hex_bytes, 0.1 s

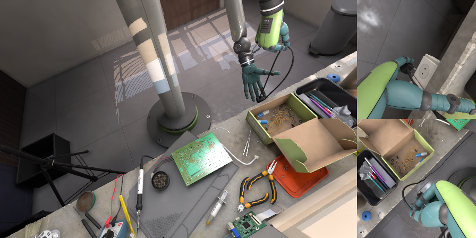R 290 388 487, 70 68 21, -48 67 -57, 0, tips 16 43 124, 17 52 126, 7 45 63, -10 43 56, -22 42 51. L 270 611 485, 15 13 -98, -26 -95 -17, 96, tips 86 15 98, 32 -129 110, 4 -150 106, -21 -130 111, -46 -109 96. Camera 1150, -15 84 52, 98 18 0

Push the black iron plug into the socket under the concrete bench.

800800800800800800FFF80080080080080080080080080080080080080080080080080380C800800800000800800800800800800800800800800800800800800800
